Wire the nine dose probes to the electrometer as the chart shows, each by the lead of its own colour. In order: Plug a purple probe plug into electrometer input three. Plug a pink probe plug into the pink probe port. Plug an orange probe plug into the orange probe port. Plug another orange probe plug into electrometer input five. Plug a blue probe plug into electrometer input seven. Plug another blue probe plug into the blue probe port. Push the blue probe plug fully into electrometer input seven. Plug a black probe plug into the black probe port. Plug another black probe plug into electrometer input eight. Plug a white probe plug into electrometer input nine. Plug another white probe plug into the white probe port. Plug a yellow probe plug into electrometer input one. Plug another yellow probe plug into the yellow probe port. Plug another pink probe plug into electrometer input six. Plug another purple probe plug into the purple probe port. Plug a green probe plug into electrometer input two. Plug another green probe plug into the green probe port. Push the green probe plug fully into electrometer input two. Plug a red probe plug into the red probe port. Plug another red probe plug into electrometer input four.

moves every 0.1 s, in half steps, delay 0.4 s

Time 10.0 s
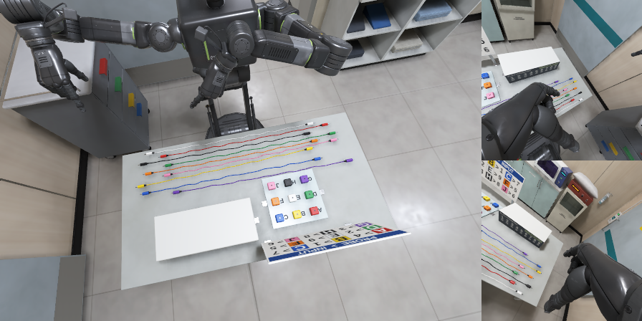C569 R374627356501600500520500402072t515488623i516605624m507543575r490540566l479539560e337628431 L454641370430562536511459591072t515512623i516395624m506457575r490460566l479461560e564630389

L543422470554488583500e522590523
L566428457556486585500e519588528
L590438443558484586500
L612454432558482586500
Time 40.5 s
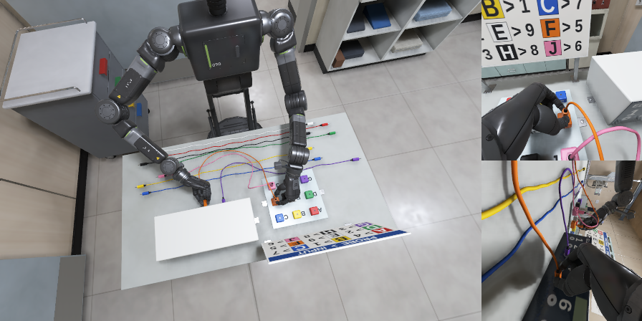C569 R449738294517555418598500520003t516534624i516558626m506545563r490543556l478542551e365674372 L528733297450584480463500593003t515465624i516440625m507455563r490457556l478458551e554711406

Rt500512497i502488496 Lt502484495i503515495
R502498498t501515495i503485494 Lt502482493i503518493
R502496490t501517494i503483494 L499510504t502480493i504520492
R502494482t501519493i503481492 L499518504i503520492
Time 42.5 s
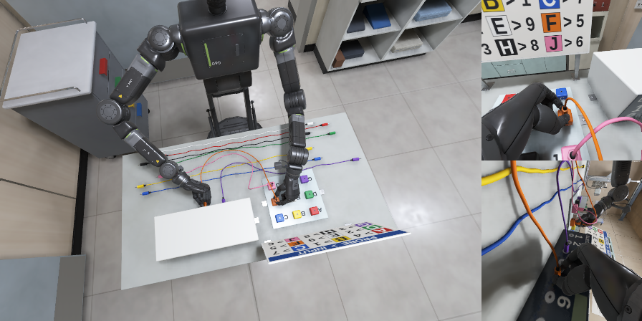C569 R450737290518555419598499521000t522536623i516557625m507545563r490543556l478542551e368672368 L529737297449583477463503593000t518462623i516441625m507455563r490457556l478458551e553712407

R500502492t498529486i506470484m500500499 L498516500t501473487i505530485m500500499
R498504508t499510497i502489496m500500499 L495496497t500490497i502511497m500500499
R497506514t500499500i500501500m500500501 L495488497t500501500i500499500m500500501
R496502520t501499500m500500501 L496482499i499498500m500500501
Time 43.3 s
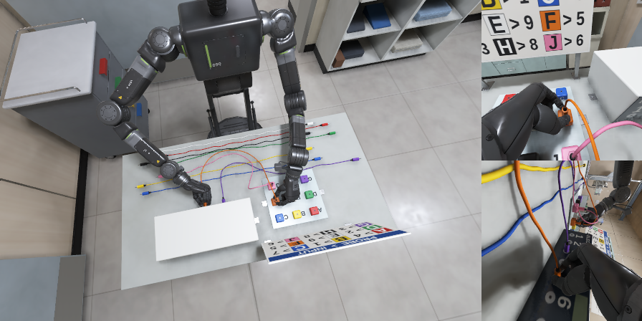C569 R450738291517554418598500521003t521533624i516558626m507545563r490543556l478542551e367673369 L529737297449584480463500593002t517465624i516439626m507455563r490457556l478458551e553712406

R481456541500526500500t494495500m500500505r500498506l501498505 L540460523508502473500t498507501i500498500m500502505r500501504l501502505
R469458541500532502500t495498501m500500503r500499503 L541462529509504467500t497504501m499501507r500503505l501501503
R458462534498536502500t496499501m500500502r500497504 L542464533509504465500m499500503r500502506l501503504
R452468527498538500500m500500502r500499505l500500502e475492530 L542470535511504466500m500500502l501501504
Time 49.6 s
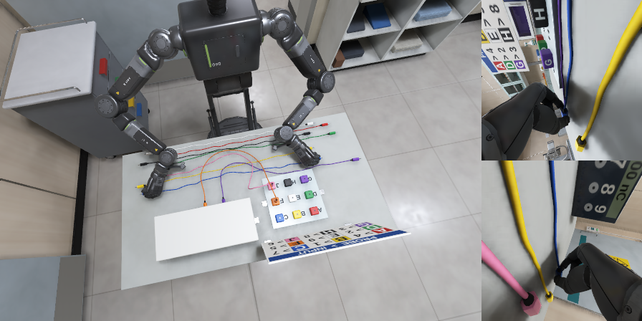C569 R377745307418554481522500402001t516536624i515560626m506544566r490540559l479540553e358679383 L580745348582555515482501598002t515465624i517442626m507456567r490460559l479460553e583704427

R543472509500462500500t499509497i501492497 L474456439488496536500r500499500e488488459
R543478507500462500500m500500501r500501500 L474460439488496536500
R543482507500462500500 L474464441488496536500
R542486507500464500500i501492498 L475470444488496536500
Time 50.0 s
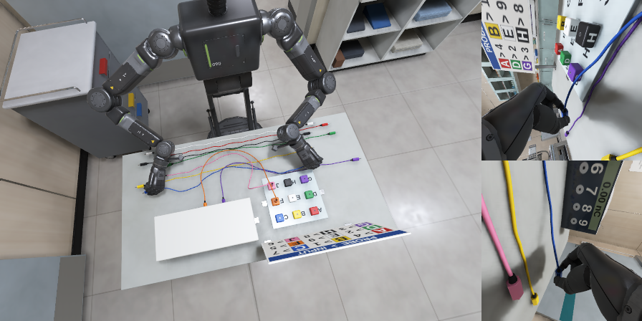C569 R384737308424554465542500409002t515535625i516560626m506544563r490541557l478541551e353674386 L575734338568572513479502598003t515466625i516441626m507455564r490459557l478459551e582701422

R543486507500462500500 L473472443488498536500
R544488505500462500500 L471474443488498536500
R544492503500462500500 L471478443488496536500
R543494501500462500500 L471482443488496536500
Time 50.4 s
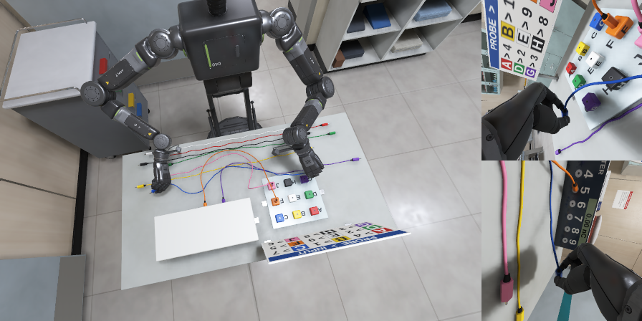C569 R394733308437554445566500425002t515535624i516560625m506544564r490542557l478542552e349669390 L568727325546589508476503597003t515466625i516441626m507455564r490458557l478459551e579699413

R541496498500462498500i502491497 L469484442489496534500
R542500496500462498500t500507498 L467486444488496536500
R542502495500462500500t501508497 L464490446488496536500
R542504493500462500500t501508498i501492498 L464494446488496536500t500489496i501511496
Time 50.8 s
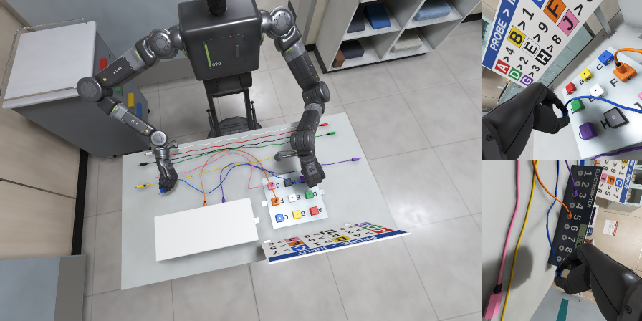C569 R403731308454554430584500446002t514536624i515561626m506544564r490542557l478542552e347666392 L561722312520598502472504596003t515466625i516441626m507455564r490458557l478459551e574698406

R543506489500462500500t501509498 L462496445488496536500t500490497i501510497
R540508484500462500500t500508498m500500499 L461502445488496536500t501488496i502511496r500499499
R539512480500462500500t501509497 L456508446488496536500t501489497i502509497
R534516474500462500500i501491497 L453516449488496536500t501488496i502511496
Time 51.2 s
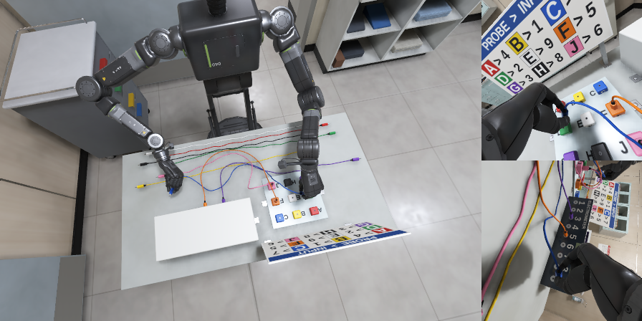C569 R413732307476554420596500471002t515535624i516560625m506544564r490542557l478542552e347665393 L552720299493600495468503595003t515466625i516441626m507455564r490458557l478459551e567698399

R529518471500464500500t501508498i501492498 L455524454489496534500t501486496i502513496m500500499
R521516468500470500500i501491497e525546487 L461532463490496529500t501484495i502514495
R517512469500476498500t500508498i501492498m500500501e528542485 L468536475491498523500t501483494i502516494
R512508474500486500500e524528483 L480534490t501482493i502518493
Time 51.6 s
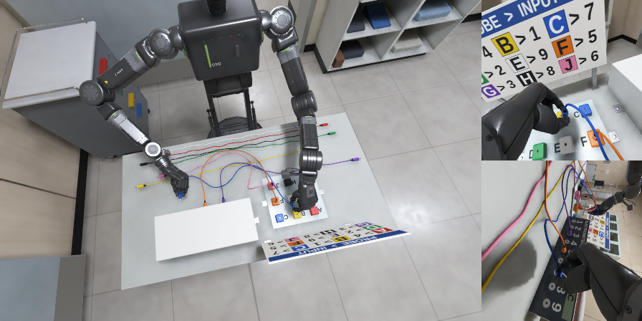C569 R422734302499554416600500499002t515536624i516560626m507544563r490542557l478542552e349668390 L542721286467594487465501594003t515466625i516441626m507455564r490457556l478459551e559696393

R509500475i501493498 L490526498t501487496i501513496
R505498485500500500500 L498516502t500491497i501509497
hold
Lm500500501
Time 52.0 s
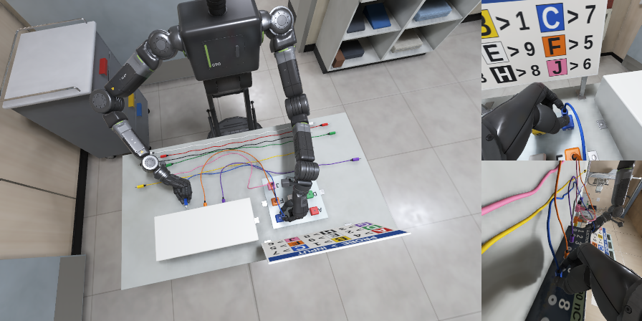C569 R427738295516555418598500519002t515535625i516560626m507544564r490542557l478542552e355676386 L533728279450584481463500593002t515465625i516441626m507455563r490457556l478459551e551697389

L502496502500500502500
hold
hold
R504496499t500510497i501491497 L504500503t501489497i502510497
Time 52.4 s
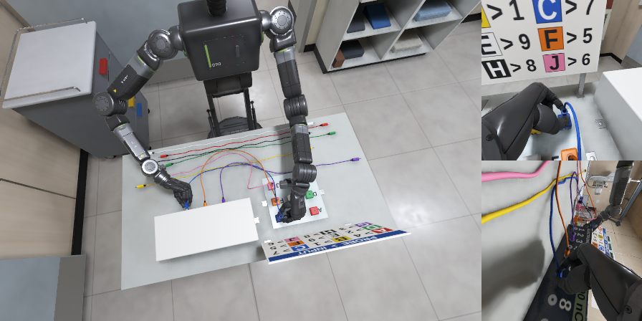C569 R428738292517555418598500520002t515535625i516560626m507544564r490542557l478542552e357678384 L532731278450584480463500593003t515465625i516441626m507455563r490457556l478459551e550697389

R505496495m500501499 L504504503i502511497
R506496491t500511497r500501499l500500499 L504508503
R504498491 L502508502m500500499
R502498492 L500508502
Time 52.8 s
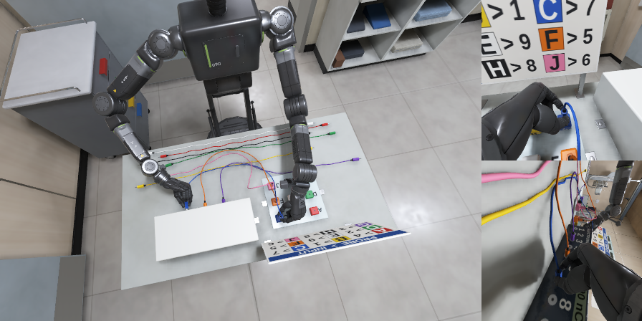C569 R428738292517555418598500520002t515535625i516560626m507544564r490542557l478542552e357678384 L532731278449584480463500593003t515465624i516441626m507455563r490457556l478459551e550697389

R502496492t500511496i502489496 L500506502
Rt500513495i502487495 L502504502
Rt500515494i503485495
Rt500518493i503484494 Lt501486495i502513495
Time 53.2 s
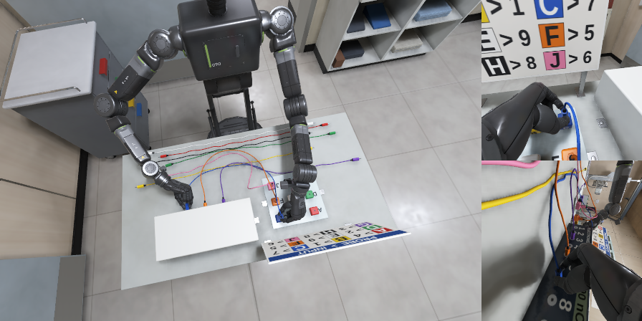C569 R428739290517555418598500520002t515536625i516560625m507545563r490543556l478542551e358679382 L532733278449584480463500593002t515465625i516441626m507455563r490457556l478459551e550698390

Rt500520493i503482494 Lt501484494i502515494
Rt501521492i503480492 L500502502t501482494i502517494
R501496494t501522491i503479491 L500506502t502478492i504521492
R502496490 L502516502t502476490i504523490
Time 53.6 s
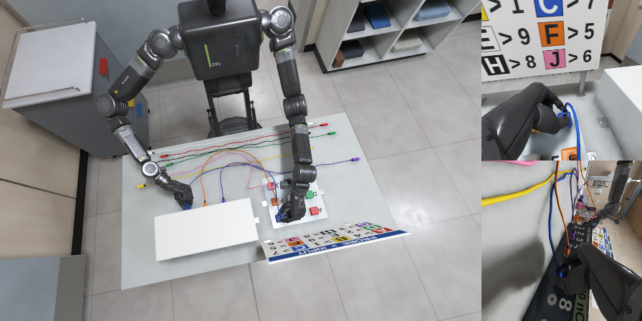C569 R428738290517555418598500520002t516536624i516559625m507545563r490543556l478542551e359679382 L532734278449584480463500593002t515465625i516441626m507455563r490457556l478459551e549698389

L501518504t502477491i503524490
L502512502i497523489
R504496491 L502510500t506478491
hold
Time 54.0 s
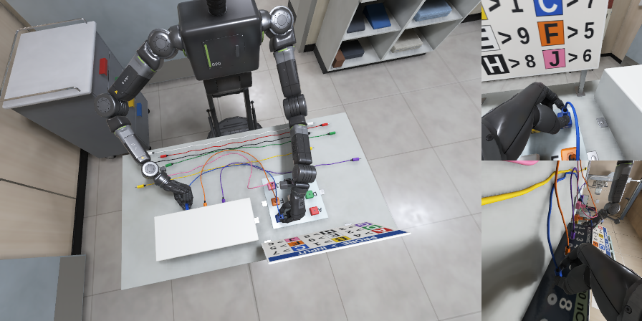C569 R428739290517555418598500520001t516537624i518559625m507545563r490543556l478542551e359679382 L532734278449584480463500593001t516464624i521442626m507455563r490457556l478459551e549698389

Li504522491
R502494492
R500496502
R500496510
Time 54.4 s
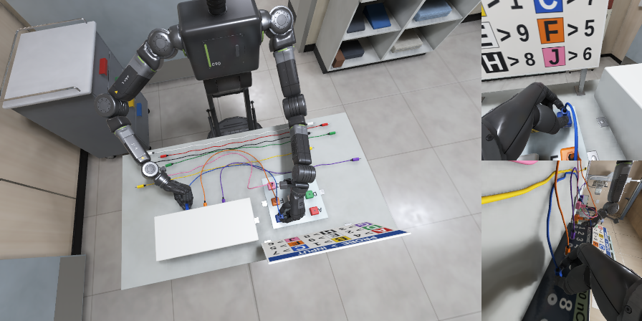C569 R428739289517555418598500520001t516537624i518559625m507545563r490543556l478542551e359679381 L532735278449583479463501593001t513464624i516442626m507455563r490457556l478459551e549698390

R500496510
R501494506t501515495i500486495m500500499
R502494500t501509497i499491497r500500499
R503496495
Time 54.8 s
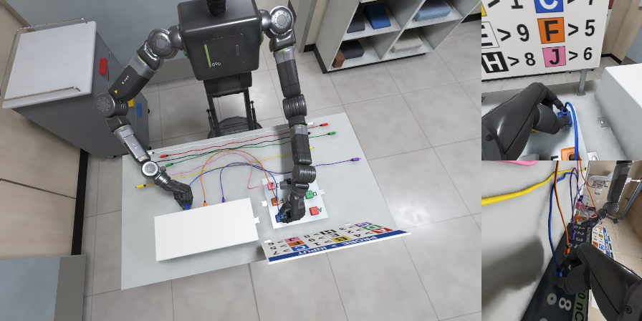C569 R428738290517555418598500520001t515537624i518559625m507545563r490543556l478542551e359679382 L532735278449583479463501593001t515464624i516442626m507455563r490457556l478459551e549698390

R504498493
R502498492
Rt500512496i502489496
Rt500514495i502487495
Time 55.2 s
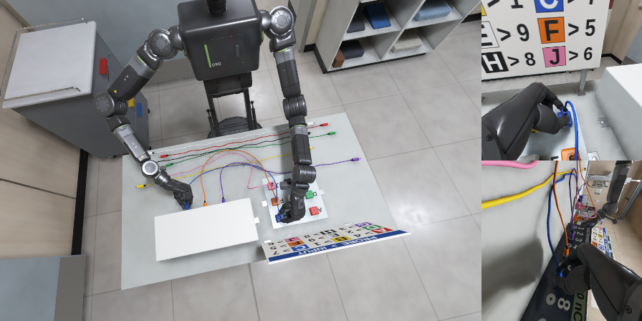C569 R428738290517555418598500520002t515536624i516560625m507545562r490543556l478542551e358678382 L532735278449583479463501593001t515464624i516442626m507455563r490457556l478459551e549698390

Rt500516495i503485495
Rt500518494i503483494
Rt500521492i503480492
R501494504
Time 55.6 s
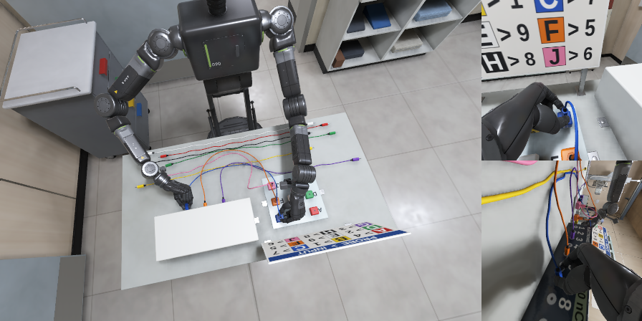C569 R428738290517555418598500520002t516536624i516559625m507545562r490543556l478542551e359678382 L532735278449583479463501593001t515464624i516442626m507455563r490457556l478459551e549698390

R500496510i504480492
R500502510t500518494i503483494
R501506504t500511496i502489496
R502504498t500509497i500491497
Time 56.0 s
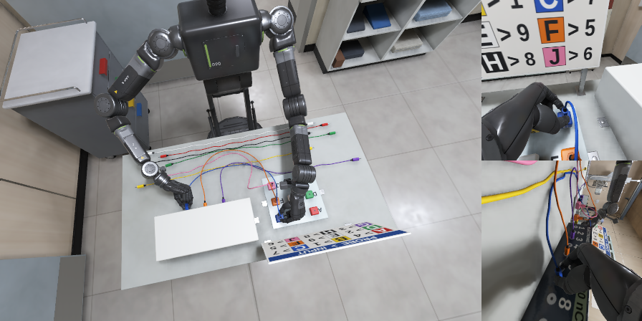C569 R428738290517555418598500520001t516537624i516559625m507545562r490543556l478542551e359678382 L532735278449583479463501593001t515464624i516442626m507455563r490457556l478459551e549698390

R504500493
R504496493
R504494493t501510497
Rt500512496i502489496
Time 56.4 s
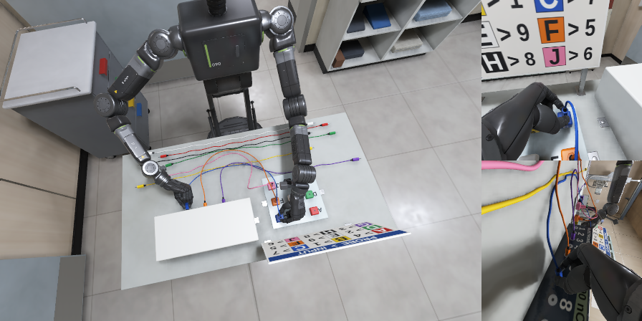C569 R428739291517555418598500520001t515537624i516560625m507545562r490543556l478542551e358679383 L532735278449583479463501593001t515464624i516442626m507455563r490457556l478459551e549698390

Rt500514495i502486495
Rt500516494i503484494
Rt500518494i503483494
R502496498t501521492i504480492
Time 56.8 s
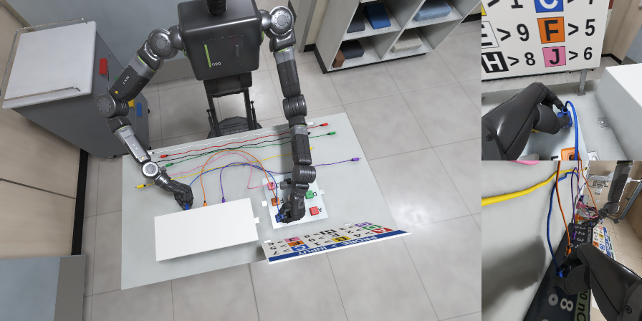C569 R428739290517555418598500520002t516536624i516560625m507545562r490543556l478542551e359679382 L532735278449583479463501593001t515464624i516442626m507455563r490457556l478459551e549698390

R504494493t500521492
R505492485
R505494487
hold
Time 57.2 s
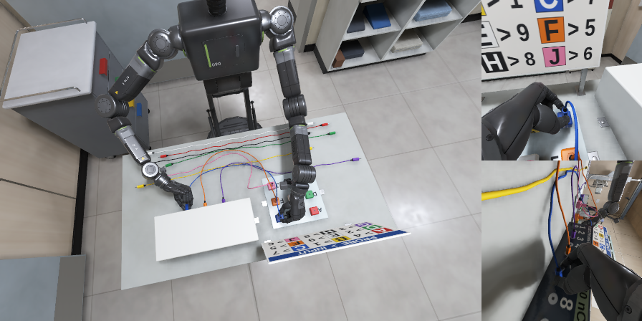C569 R428739289517555418598500520001t516536624i516559625m507545562r490543556l478542551e359679382 L532735278449583479463501593001t515464624i516442626m507455563r490457556l478459551e549698390

hold
hold
R504496491t504525489i501476489m500500501 L501512504t504472488i505526488
R505496485t506536481i504465480r500500501 L501518504t506461479i507536479
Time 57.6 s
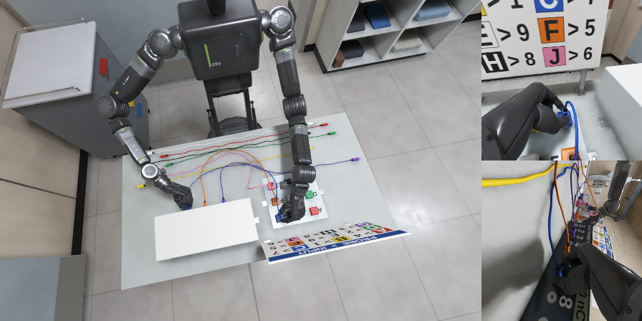C569 R428738287517555418598500520000t515537624i520559625m507545562r490543556l478542551e360679380 L532735278449583479463501593001t515464624i516442626m507455563r490457556l478459551e549698390

R505494478t506538479i505463478 L503526505t506460478i508538478
R503494474i508464479 L503532505t506460477
R504494472r499500500 L503536505i508538477
R504494470 L503534505
R505496468 L503538505
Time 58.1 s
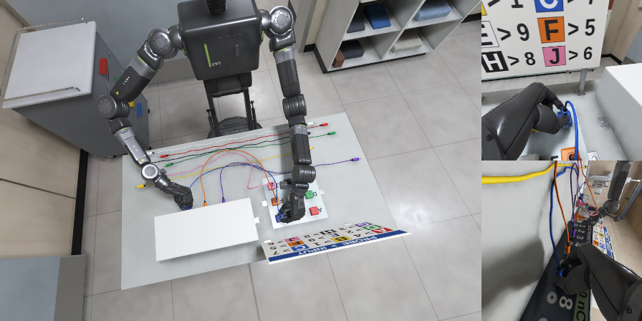C569 R429738287517555418598500521000t516537624i516558625m507545563r490543556l478542551e361679380 L532736278449583479463501593000t515464624i516442626m507455563r490457556l478459551e549698390

R505496468 L504540503t505462479i508540476
L504540503
hold
R506498473
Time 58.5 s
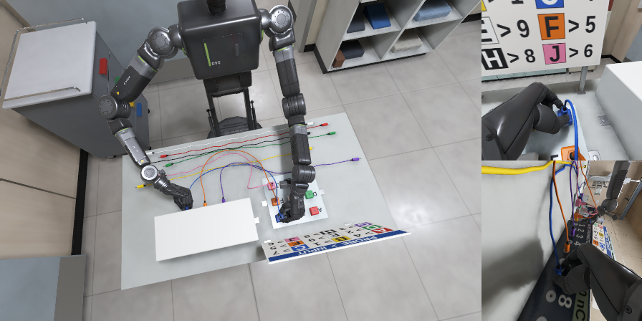C569 R429738286518555419598500521000t520538624i516559625m507545563r490543556l478542551e362679379 L532737279449583478463502593000t516462624i516441626m507455563r490457556l478459551e549698390

hold
R505498477t498529486i506471486
R504502493t499511497i502490497
R504504509t500499500i500501500
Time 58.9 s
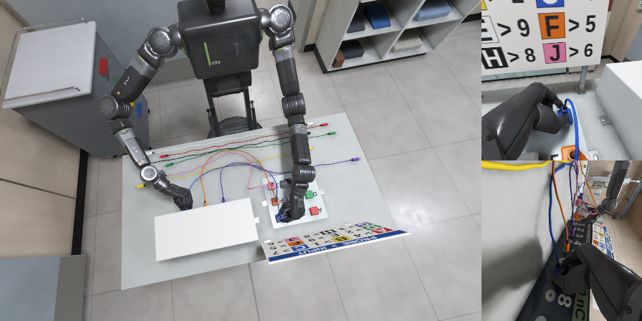C569 R429737285518555419598500521000t523538623i516559625m507545563r489543556l478542551e363679378 L533738279449583478463502593000t517462623i516441626m507455563r490457556l478459551e548698389

R501506523i500501500
R499506533t500500499i499502500
R496502538t501500499i500502500
R495500534i500502500
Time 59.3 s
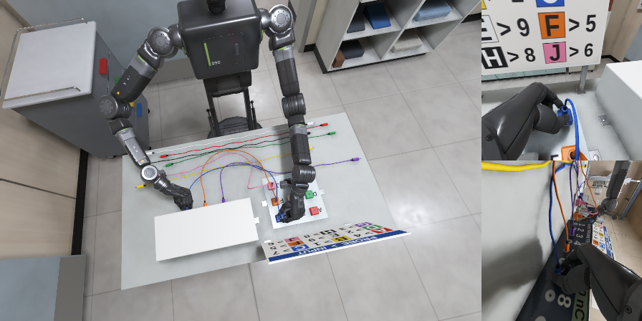C569 R429737285518555418598500521000t523537624i516559625m507545563r489543556l478542551e362679378 L533738279448583478463502593000t517462624i516441626m507455563r490457556l478459551e548698389

R498502518
Rt496496500m500498503r500500502l501498504
Rt494496501m500499503r500498506l500499503
R501500496t492500501i500499501m500499511r501497509l501498508
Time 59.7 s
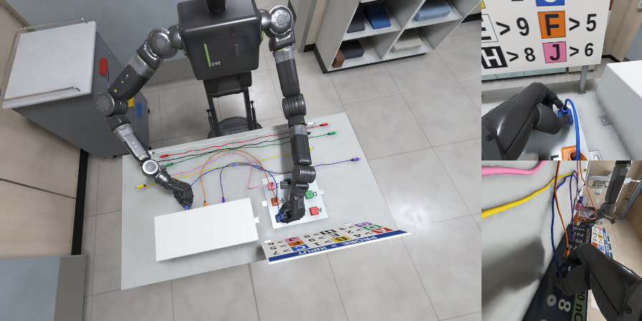C569 R428738291517554418598500520004t523534624i516561625m507545563r489543556l478542551e358679382 L533738278448583478464502593000t517463624i517442625m507455563r490457556l478459551e549698390

Rt495503501i500497501
Rt497505500i500496500
Rt499505500i500494500
Rt500505500i501494500
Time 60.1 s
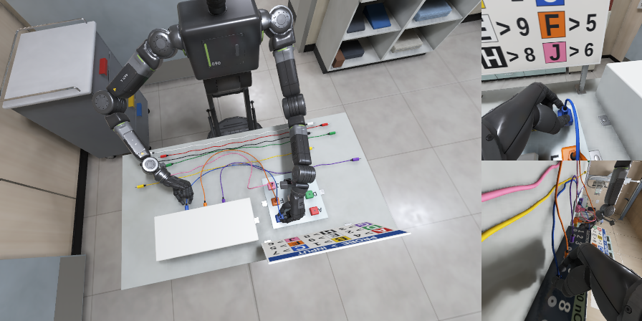C569 R427738294517554418598500520007t519531624i516562625m507544566r490541560l478540554e357678384 L533738278448583478464502593000t517463624i517442625m507455563r490457556l478459551e549698390

Rt500505500i501495500
Rt500505500i501493499
Rt500504498
Rt500510497i501489497m500500498r500501499l500500499
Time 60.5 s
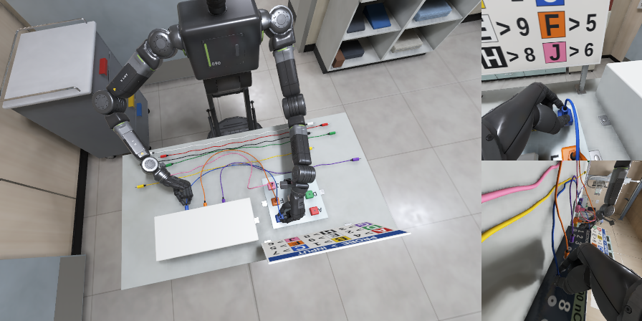C569 R427738294517554418598500520000t515537625i516558626m507544574r490540566l479539559e356678385 L533738278448583478464502593000t517463624i517442625m507455563r490457556l478459551e549698390

Rt501515495i502485495m500500497r500500497l500500497
Rl501500497
R504500491m500500497r500500497
R505500485t501512496i502489496m500500497r500500497l501501498
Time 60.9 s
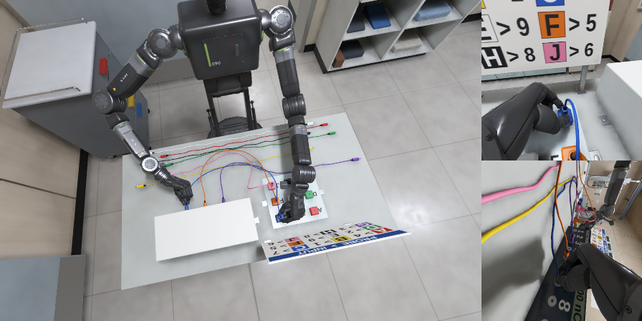C569 R427738295517554418598500520000t515538625i516555626m507544574r490540566l479539559e356678385 L533738279448583478464502593000t517463624i517442625m507455563r490457556l478459551e549698390

R506498481t501511497m500500497l500500498
R507498477t501512496i502488496m500500497r500500497l500500498
R508496473t500513496i502487496m500500497l500500498
R507496469t500515495i502486495m500500497r499501498
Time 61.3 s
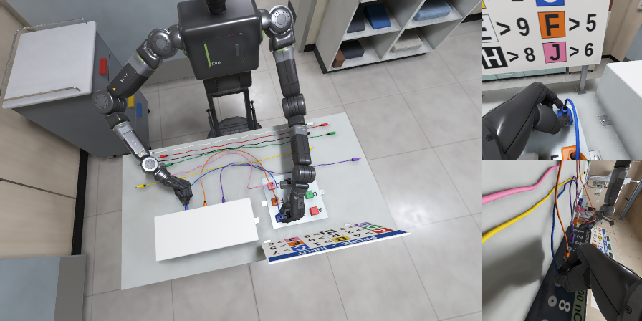C569 R427738294517555418598500520000t515538625i516554626m507544571r491540562l479539556e356678385 L533738279448583478463502593000t517463624i517442626m507455563r490457556l478459551e549698390

R508500471
R507498467t499513496i502489496m500500497r500501498l500501498
R506500462m500501499r500501499l500501499
R505498458
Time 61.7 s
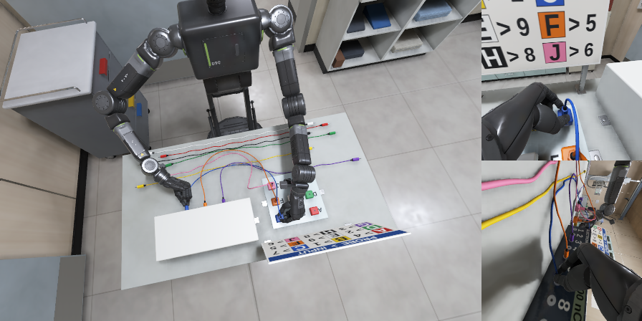C569 R428738293517555418598500521000t517538625i516553626m507544567r491540559l479540554e357678383 L533738279449583478463502593000t517463624i517442626m507455563r490457556l478459551e548698389

R505500458t497515496m500500502r500501501l500500501
hold
hold
R499502484t496514496i501494498m500500502r500500501l501500501 L500516498t501480492i503523491
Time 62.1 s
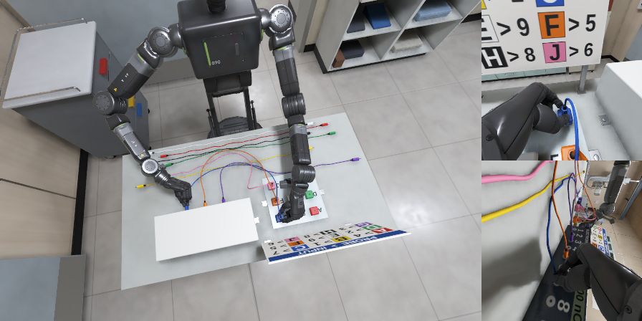C569 R428738292518556419598499521000t519536626i517550625m507544564r490541558l479541552e358678382 L533738279449583478463503593000t517462624i516441626m507455563r490457556l478459551e548698389

R497504504t496506498i500502500m500500504r500499503l501499503 L497496495t500499500i500501500
R499506506t496497498i498510500m499500506r500497504l500499503 L496480497t500501500i499499500
R499506506t497494498i498515501m499500506r500499506 L496464499t499500499i497497500
Rt497494498i498512498m500500505l500500502 L500452500t501500499i499497500
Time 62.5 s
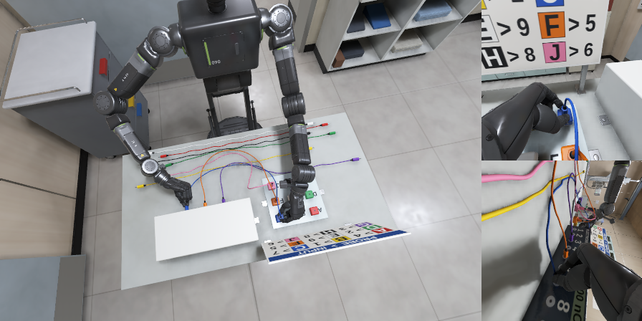C569 R428737292518556419598500521000t520536626i517550625m507544566r490542559l478541553e359678381 L533738279449583477463503593000t517462624i516440626m507455563r490457556l478459551e548697389

R501500506t498494499i499509498m500500502 L502454502t501500499i499497500
Rt499498500i499502499l500500502 L502470502t501501499i499497500
Ri500500501l500500502 L501488504t500503500i499499499m500501504r500502502l500501502
R502498502t501501501 Lt499503501r500501504l500501503
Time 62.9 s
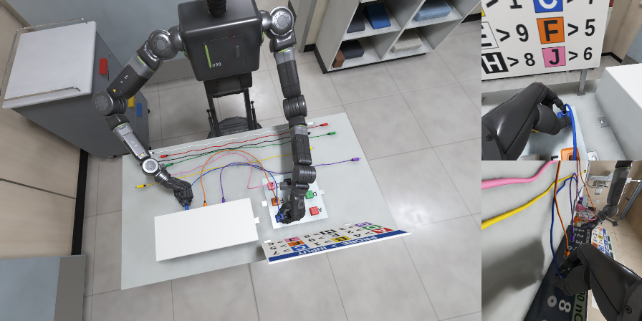C569 R428739293517555418598500520004t516533624i516560626m506544573r490540564l478540556e356678384 L532734278449584480463499593005t516466624i517439626m507455563r490457556l478459551e549698389

Rt501503501i500501501l501499502 Lt498500501i500505500m499501511r500502509l501502508
Rt500505500i500495500 Lt498497501
Rt500505500 Lt499495500i500505500
Rt500506500i501494500 Lt500495500i501507500
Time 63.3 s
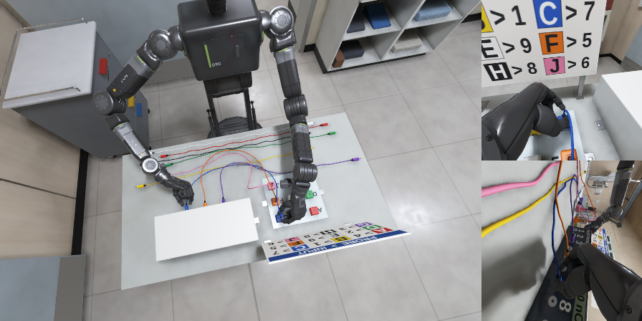C569 R428739294517555418598500520010t514529624i515565625m506544574r490540566l478540558e356678385 L532729278449584480463500593007t517468624i516436626m507456564r490458557l478459552e550697389

Ri501495500 Lt500495500i501506500
Rt500505500i501495500 Lt500495500i501506500
Rt500505500i500494500 Lt500495500i501507499
Rt500500499i500495500 Lt500495500i501508498
